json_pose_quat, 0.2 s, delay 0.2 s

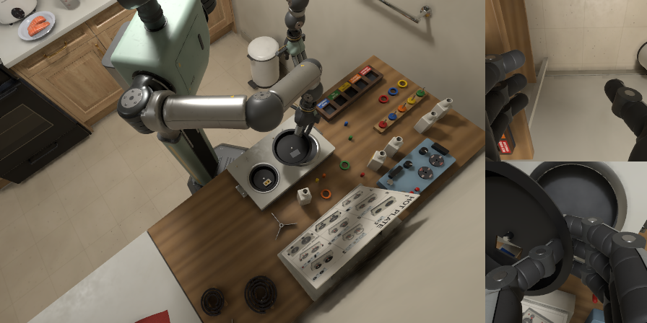R 498 -2 185, -6 -15 -99, 31 94 -16, 0, tips 0 -9 144, 23 4 146, 0 7 146, -23 3 146. L 393 344 185, 0 0 -100, -75 66 0, 73, tips 0 46 145, 23 -45 147, 0 -45 147, -23 -45 147. Base. Camera 552 -567 1204, -23 35 -91, 95 27 -13
{"right": {"position": [0.498, -0.002, 0.185], "rotation": [0.018, -0.157, -0.984, 0.080], "gripper": 0.000, "thumb": [0.000, -0.009, 0.144], "index": [0.023, 0.004, 0.146], "middle": [0.000, 0.007, 0.146], "ring": [-0.023, 0.003, 0.146]}, "left": {"position": [0.393, 0.344, 0.185], "rotation": [0.000, -0.410, 0.912, 0.000], "gripper": 0.073, "thumb": [0.000, 0.046, 0.145], "index": [0.023, -0.045, 0.147], "middle": [0.000, -0.045, 0.147], "ring": [-0.023, -0.045, 0.147]}, "base": [0.000, 0.000, 0.000]}

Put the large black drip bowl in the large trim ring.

{"right": {"rotation": [0.018, -0.157, -0.984, 0.081], "thumb": [0.000, 0.017, 0.128], "index": [0.023, -0.011, 0.138], "middle": [0.000, -0.011, 0.138], "ring": [-0.023, -0.010, 0.139]}, "left": {"rotation": [0.000, -0.410, 0.912, 0.001], "gripper": 0.074, "thumb": [0.000, 0.047, 0.145]}, "base": [-0.010, -0.037, 0.121]}
